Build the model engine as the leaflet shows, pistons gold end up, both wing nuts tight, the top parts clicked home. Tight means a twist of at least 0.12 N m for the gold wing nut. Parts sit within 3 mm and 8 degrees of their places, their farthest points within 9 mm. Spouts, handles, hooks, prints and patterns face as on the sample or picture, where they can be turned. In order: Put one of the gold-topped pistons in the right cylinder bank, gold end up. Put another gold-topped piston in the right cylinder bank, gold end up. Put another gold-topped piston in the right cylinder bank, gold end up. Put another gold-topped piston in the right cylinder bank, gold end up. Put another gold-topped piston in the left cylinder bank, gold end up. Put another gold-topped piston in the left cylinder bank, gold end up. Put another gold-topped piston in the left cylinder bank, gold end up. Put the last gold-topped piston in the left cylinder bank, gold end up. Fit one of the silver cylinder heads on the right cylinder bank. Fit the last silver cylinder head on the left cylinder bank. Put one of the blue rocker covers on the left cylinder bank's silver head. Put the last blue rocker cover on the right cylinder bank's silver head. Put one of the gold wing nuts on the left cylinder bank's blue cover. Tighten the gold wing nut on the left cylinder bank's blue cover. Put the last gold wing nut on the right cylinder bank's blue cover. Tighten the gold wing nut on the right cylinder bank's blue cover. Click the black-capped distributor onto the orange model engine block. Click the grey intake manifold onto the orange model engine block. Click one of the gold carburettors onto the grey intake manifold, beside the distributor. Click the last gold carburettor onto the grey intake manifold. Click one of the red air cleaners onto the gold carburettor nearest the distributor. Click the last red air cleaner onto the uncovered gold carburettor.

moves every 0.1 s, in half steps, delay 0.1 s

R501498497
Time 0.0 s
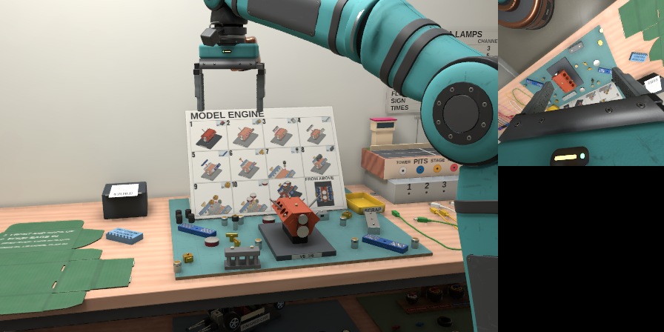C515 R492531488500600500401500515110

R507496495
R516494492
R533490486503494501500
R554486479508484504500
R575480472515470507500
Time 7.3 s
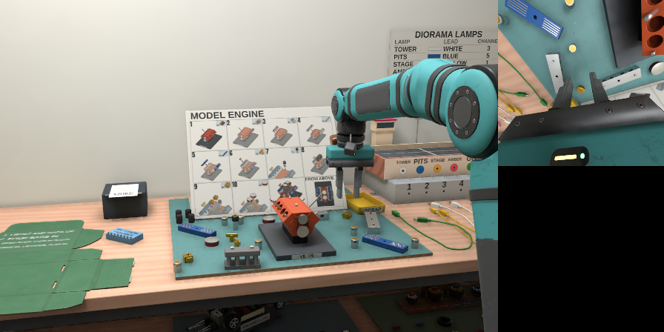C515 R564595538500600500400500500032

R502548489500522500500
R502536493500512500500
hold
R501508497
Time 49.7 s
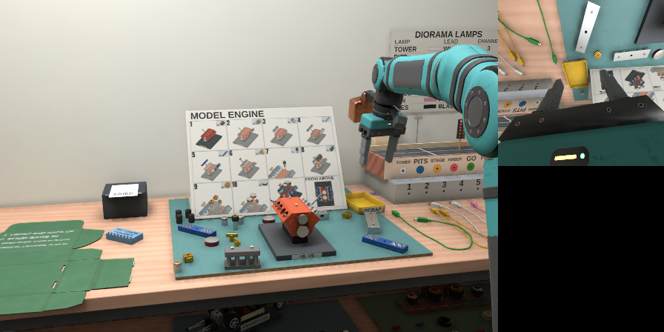C515 R584575555492598519407500464069

R500538616504492530497
R504542634506490540500
R505544642509488544488
R501542642507490540500
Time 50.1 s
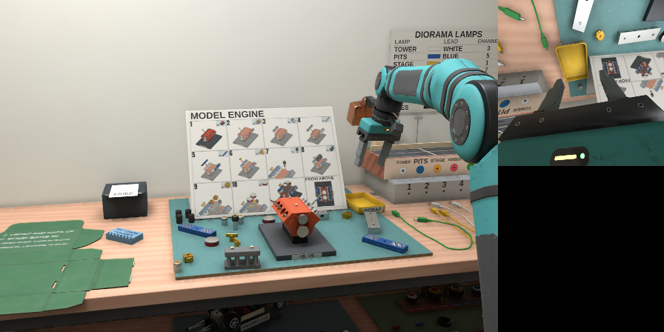C515 R584581572478596520409488461066

R491540639507492533488
R473534624504494524500
R457532608503498514490
R447538586
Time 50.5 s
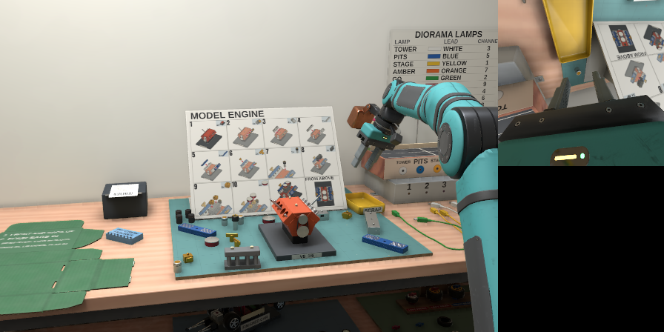C515 R583588594460589521415472456042

R446552565
R460562544
R476566523
R489552510
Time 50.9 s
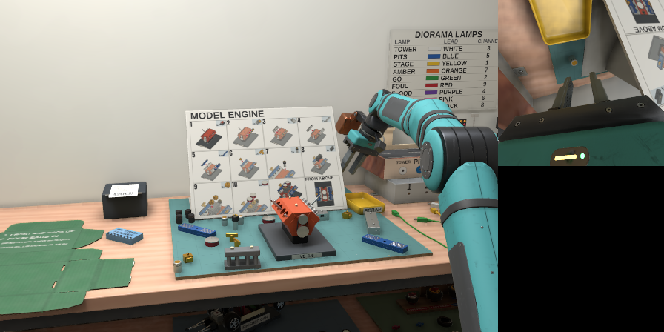C515 R574596606457588521416470456032

R496538501
R500520500
hold
R501502497
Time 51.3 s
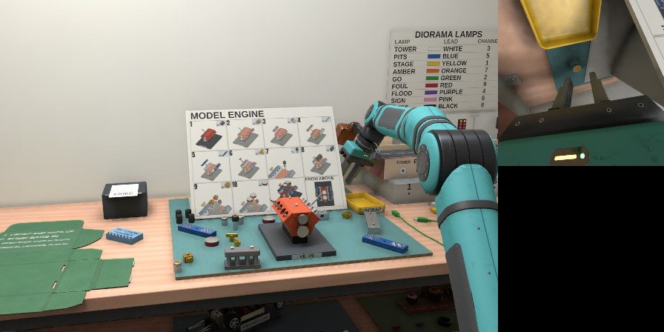C515 R573604608457588522416470456032

hold
hold
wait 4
R499502498
R499508498
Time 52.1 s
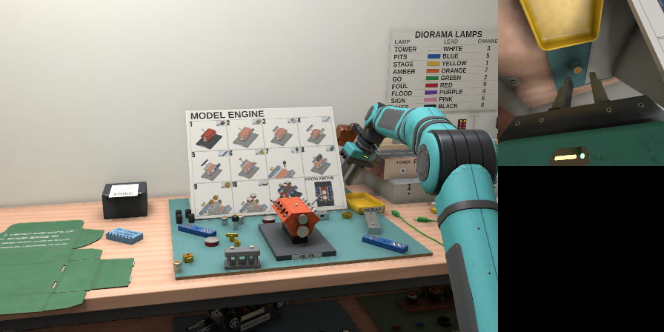C515 R573604608457588522416470456032

R499518498
R499524498
R500524500
R500518500
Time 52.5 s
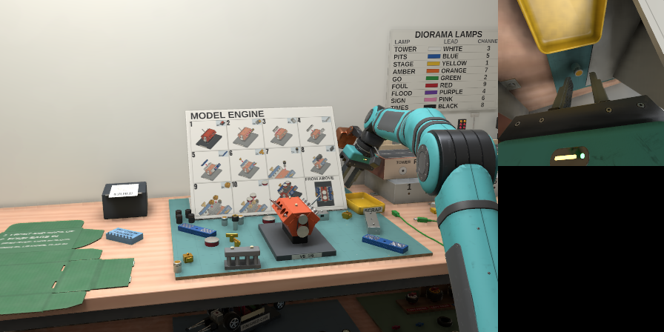C515 R573607608457588522416470456032

R499510498
hold
hold
hold
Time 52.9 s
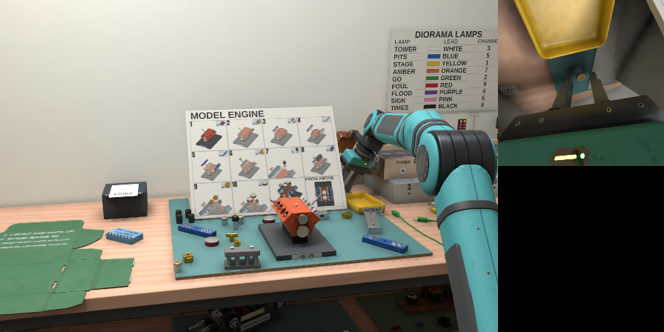C515 R573610608457588522416470456032

R501498497502498499476
hold
hold
R502498499500500500500
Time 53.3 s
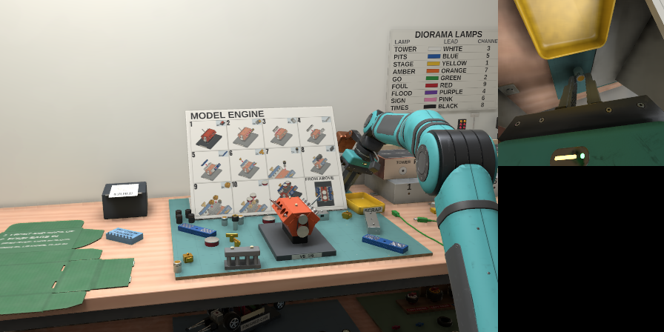C515 R573610608457588522416470455016

hold
hold
R502492499
R501484497
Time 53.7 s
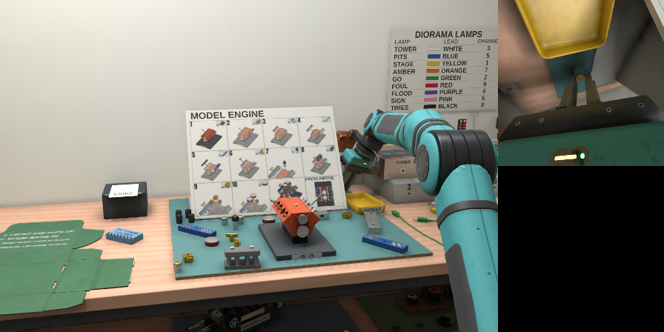C515 R573609608457588522416470455016

R501466497
R502450495
R507442489
R514442480
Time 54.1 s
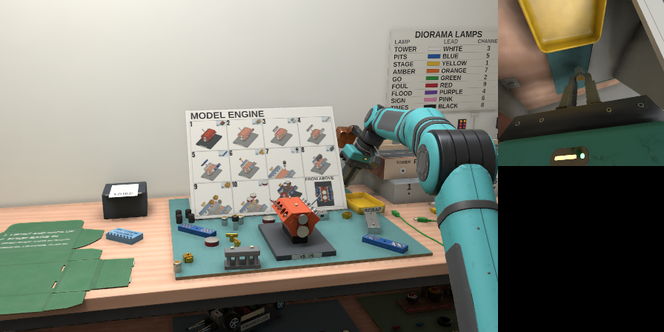C515 R573605608457588522416470455015

R524450460501502497500
R530458441
R536466422502502493500
R540470408504502492500
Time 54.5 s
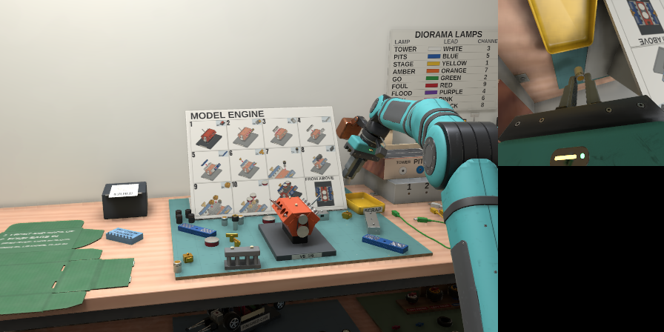C515 R576597602458588523415471455015

R538474402503502490500
R533474402505502490500
R510476408504502488500
R486480416505504483500
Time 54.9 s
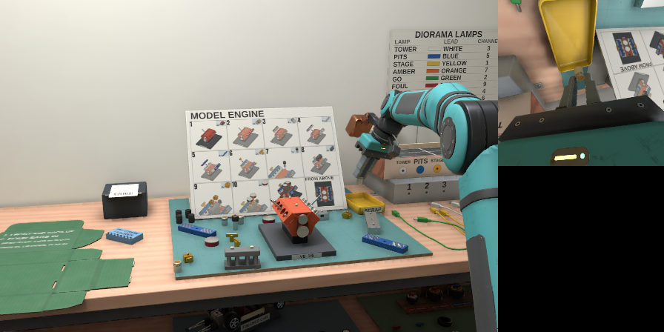C515 R582594587463589525413476456015

R455484427507506478500
R433486434510506475500
R420486441512506473500
R417486444511508471500
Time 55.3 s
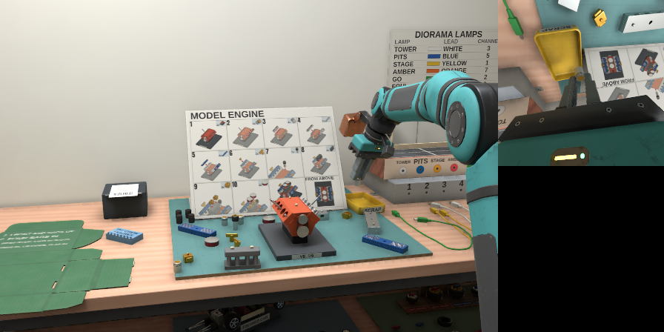C515 R575591575474592530410488458015

R415488445511508471500
R415488445511508471500
R415486445512506473500
R415486445512506473500
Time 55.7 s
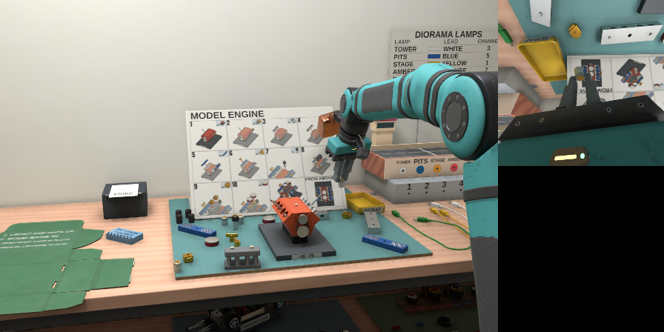C515 R562590567490593536408506461015

R415486445510508473500
R415486445509508471500
R415486445509508471500
R415486445509508471500
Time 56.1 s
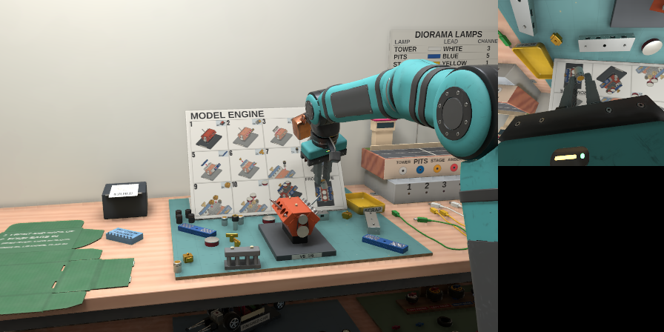C515 R548588558506591542409522466015

R416484442509508471500
R416484442509508471500
R416482442509506471500
R415484445509508471500
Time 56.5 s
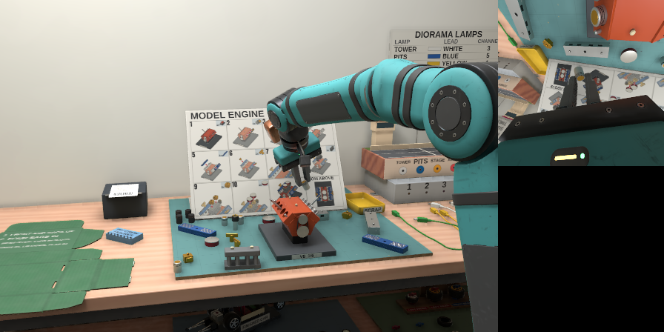C515 R535586549522586546412538471015

R416484442509508471500
R416484442509508471500
R421484437509508471500
R426484433507508472500
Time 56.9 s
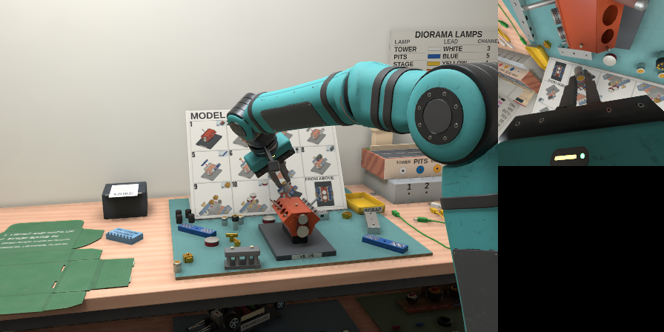C515 R521584540537579549418553477015

R437484429506508475500
R448488431505506479500
R467500442505504485500
R486512454503502490500
